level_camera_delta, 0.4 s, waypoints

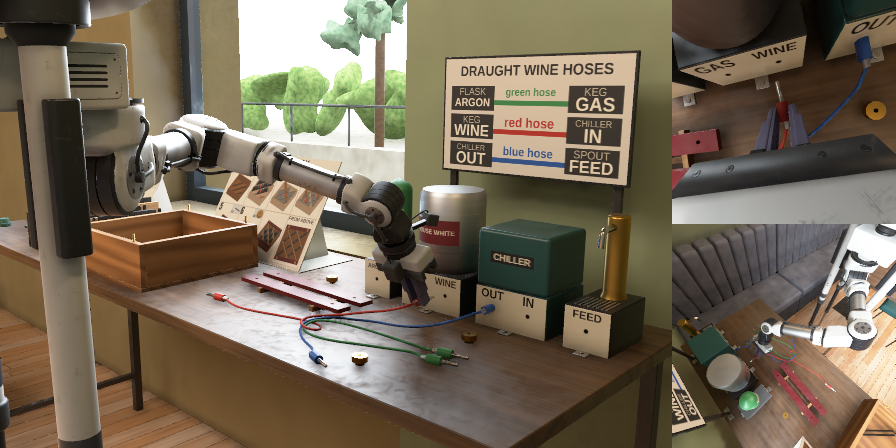R 159 401 1320, 35 87 35, 70 0 -71, 15. Base. Camera 454, 0 19 98, 100 0 0

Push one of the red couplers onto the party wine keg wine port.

R505502504500500500485 B500500500
